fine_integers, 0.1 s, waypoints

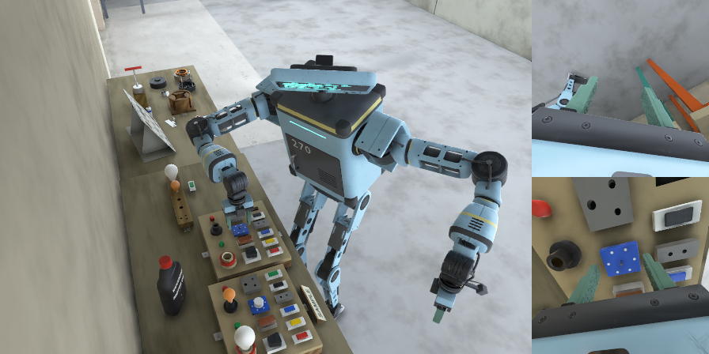R 411 -96 91, 1 0 -100, -90 44 0, 67. L 250 646 107, 0 1 -100, 97 24 0, 68. Base. Camera 1151 802 1258, -55 -55 -63, -70 72 -2
41117,-9553,9124,-16616,26609,-40,6733,24952,64607,10720,-19367,-24683,-98,6801,0,0,0

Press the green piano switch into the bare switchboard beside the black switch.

40385,-14440,13193,-16566,26679,-11,6733,24977,64633,10635,-19473,-24545,-9,6901,-5,-10,-2
